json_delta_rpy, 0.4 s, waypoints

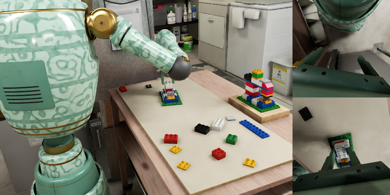R 345 -453 837, 0 0 -100, 14 -99 0, 40. L 244 32 662, 0 0 -100, 0 100 0, 110. Base. Camera -903 -473 1321, 91 10 -41, 7 -99 -8

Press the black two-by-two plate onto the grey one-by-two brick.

{"right": {"position": {"x": 21.5, "y": 19.8, "z": 43.6}, "rotation": {"roll": 0.4, "pitch": 0.0, "yaw": 3.0}, "grip": 0.38}, "left": {"position": {"x": -0.2, "y": 0.1, "z": -0.1}}, "base": {"forward": -0.1, "left": 0.1, "turn_left": 0.0}}
